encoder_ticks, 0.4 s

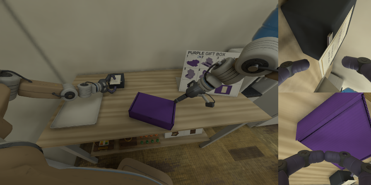R joints 107 19 -101 86 -59 18 23, 465 -56 140, 8 42 -90, -78 59 20, 0, tips 0 -7 131, 0 6 132. L joints 84 67 -123 99 19 -17 -75, 561 376 70, 88 -25 -40, 45 21 87, 47, tips 0 34 134, 0 -30 131. Torso joints 427. Base. Head 19 45. Camera 106 29 518, 66 23 -71, 33 -94 0
3267,2261,900,3025,1381,2253,2312,0,0,-7,131,0,6,132,3000,2809,645,3179,2266,1853,1196,47,0,34,134,0,-30,131,427,0,0,2048,2268,2560

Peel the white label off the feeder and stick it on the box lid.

3267,2261,900,3026,1381,2253,2312,0,0,-7,129,0,1,128,3000,2809,644,3180,2266,1853,1195,37,0,28,129,0,-23,129,427,0,0,2048,2267,2560
